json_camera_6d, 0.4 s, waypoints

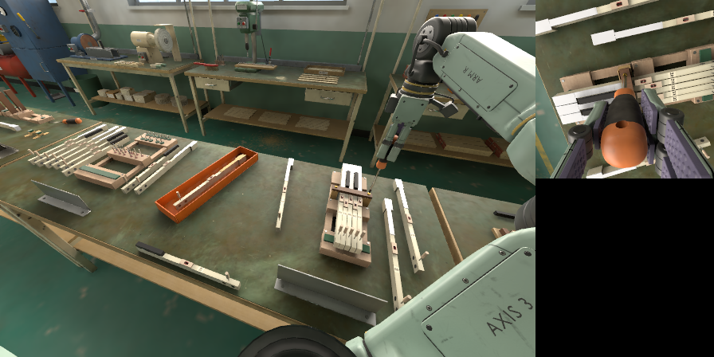R 330 -79 536, 0 75 66, -53 56 -64, 32. Base. Camera 539, 0 -76 -66
{"arm": {"position": [0.330, -0.079, 0.536], "rotation": [0.847, 0.352, -0.397, -0.531, 0.555, -0.640], "gripper": 0.032}, "base": [0.000, 0.000, 0.000]}

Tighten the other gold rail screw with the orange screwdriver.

{"arm": {"position": [0.330, -0.078, 0.535], "rotation": [0.920, -0.254, 0.299, 0.393, 0.603, -0.695], "gripper": 0.021}, "base": [0.000, 0.000, 0.000]}
